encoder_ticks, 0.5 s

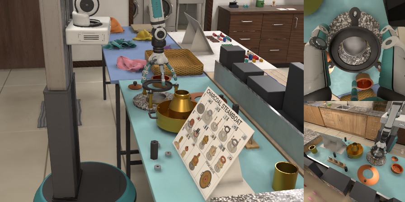R joints -5 41 130 -3 9 -95, 422 33 141, -1 -1 -100, -23 97 -1, 158, tips 0 -97 143, 93 -30 143, 57 79 143, -57 79 143, -92 -30 143. Torso joints 860. Base. Camera 258 -1929 847, 6 92 -39, 100 -6 2
1986,2519,3525,2011,2151,970,158,0,-97,143,93,-30,143,57,79,143,-57,79,143,-92,-30,143,860,0,0,2048

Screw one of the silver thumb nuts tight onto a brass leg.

1986,2489,3534,2018,2174,963,158,0,-98,143,93,-30,142,57,79,142,-57,79,142,-93,-31,142,860,0,0,2048
